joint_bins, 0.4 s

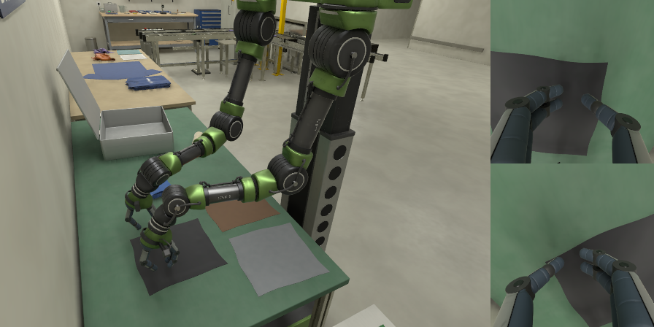R joints -22 17 70 -28 -59 -131, 591 -54 49, -4 1 -100, -95 30 4, 23, tips 0 -21 146, 12 19 147, -12 19 147. L joints -10 10 81 -10 -53 -164, 581 149 54, -4 0 -100, 100 5 -4, 27, tips 0 22 146, 12 -22 146, -12 -21 147. Torso joints 738. Base. Camera 682 833 817, -42 -75 -51, -88 46 4

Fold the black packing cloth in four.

126 146 99 145 150 95 48 128 128 128 128 128 128 128 129 128 133 142 106 131 136 124 51 128 128 128 128 128 128 128 128 128 128 128 128 128
